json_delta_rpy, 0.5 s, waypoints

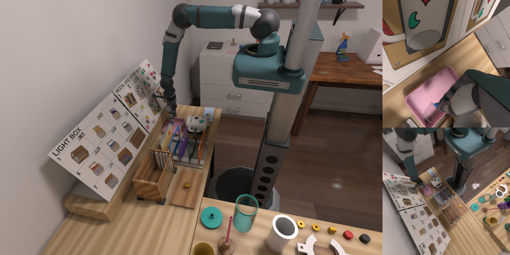R 499 54 76, -24 58 -78, 10 -78 -62, 0, tips 15 42 124, 16 52 126, 6 45 63. Base. Camera 39 922 849, 28 -71 -65, -94 -33 -5

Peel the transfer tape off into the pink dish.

{"arm": {"position": {"x": -4.2, "y": -3.2, "z": -47.1}, "rotation": {"roll": -3.9, "pitch": 6.4, "yaw": -13.6}, "thumb": {"thumb_x": 2.7, "thumb_y": 13.7, "thumb_z": -5.0}, "index": {"index_x": 2.1, "index_y": -13.4, "index_z": -5.3}, "middle": {"middle_x": 0.0, "middle_y": -0.5, "middle_z": 0.7}}}
